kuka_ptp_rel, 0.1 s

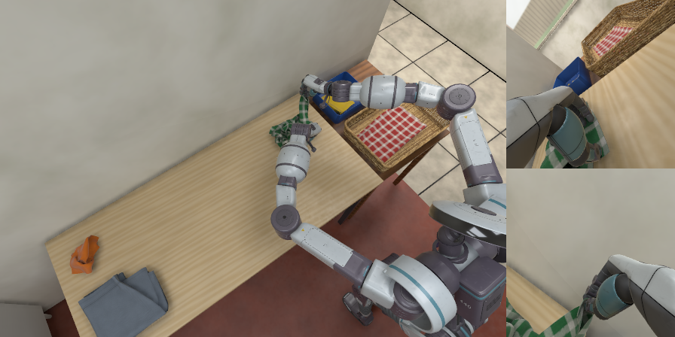R joints 134 33 -112 78 49 -37 68, 1032 -146 205, 37 4 -93, 92 10 37, 0, tips 21 48 153, 31 63 155, 6 59 154. L joints 107 22 -83 73 89 -51 -38, 878 -73 26, 19 4 -98, -17 99 1, 49, tips 21 -23 153, 30 -93 155, 6 -93 155. Torso joints 376. Base. Camera 291 626 1500, 37 -22 -90, -57 -82 -4

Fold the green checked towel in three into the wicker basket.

R: PTP_REL {A1 -0.02, A2 -0.03, A3 -0.01, A4 -0.08, A5 0.05, A6 0.04, A7 -0.04}
L: PTP_REL {A1 -0.03, A2 -0.07, A3 0.02, A4 -0.16, A5 0.04, A6 -0.01, A7 -0.12}
L: GRIP(49.3)
